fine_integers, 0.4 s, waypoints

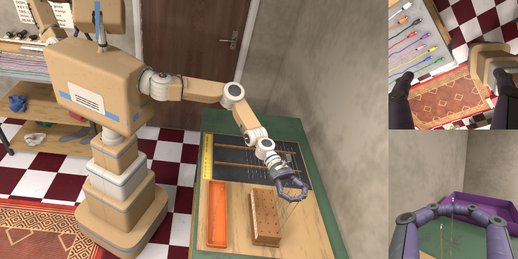R -132 -913 306, -71 -71 -1, -71 71 0, 0, tips 0 -7 129, 0 5 130. L 349 467 245, 0 0 -100, -1 -100 0, 126, tips 0 75 146, 0 -74 147. Base. Camera -744 -770 1030, 68 28 -68, 46 -88 9
-13172,-91319,30637,6200,-14856,6112,0,0,-688,12949,0,503,13030,34911,46691,24533,-31412,118,0,12610,0,7453,14603,0,-7407,14654,0,0,0

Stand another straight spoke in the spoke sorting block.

-13170,-91313,30646,6205,-14862,6109,997,0,-1292,12962,0,1313,13043,34912,46695,24537,-31420,97,-17,12610,0,7453,14603,0,-7407,14654,2,6,0
